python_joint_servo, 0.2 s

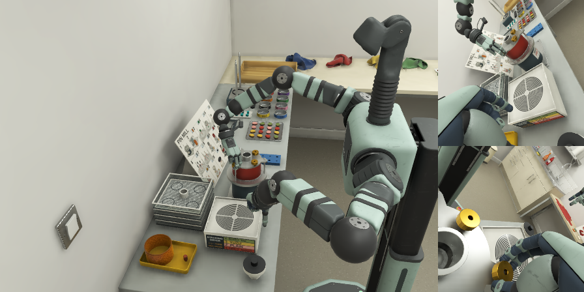R joints 112 16 15 66 -23 -68 -108, 529 -164 212, 1 0 -100, -53 85 0, 19, tips 12 23 104, 21 54 105, 5 54 105, -8 34 49. L joints 132 72 56 132 48 -13 -85, 389 198 293, 0 0 -100, -49 87 0, 41, tips 13 -2 104, 12 -76 106, 5 -37 63, -8 -34 56. Torso joints 817. Base. Camera 303 1048 1118, 19 -81 -55, -98 -20 -5
right.servo_j([1.946, 0.284, 0.266, 1.145, -0.403, -1.190, -1.883])
right.gripper.move(0.019)
right.move_thumb(0.012, 0.023, 0.104)
right.move_index(0.021, 0.054, 0.105)
right.move_middle(0.005, 0.054, 0.105)
right.move_ring(-0.008, 0.034, 0.049)
left.servo_j([2.304, 1.257, 0.970, 2.305, 0.843, -0.220, -1.489])
left.gripper.move(0.041)
left.move_thumb(0.013, -0.002, 0.104)
left.move_index(0.012, -0.076, 0.106)
left.move_middle(0.005, -0.037, 0.063)
left.move_ring(-0.008, -0.034, 0.056)
torso.move(0.817)
base.move(0.000, 0.000, 0.000)

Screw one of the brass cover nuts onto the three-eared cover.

right.servo_j([2.073, 0.396, 0.270, 1.435, -0.278, -0.788, -1.629])
right.gripper.move(0.004)
right.move_thumb(0.016, 0.042, 0.098)
right.move_index(0.018, 0.043, 0.102)
right.move_middle(0.005, 0.046, 0.101)
right.move_ring(-0.008, 0.035, 0.048)
left.servo_j([2.305, 1.257, 0.970, 2.304, 0.844, -0.221, -1.490])
left.move_index(0.013, -0.075, 0.106)
left.move_ring(-0.008, -0.034, 0.055)
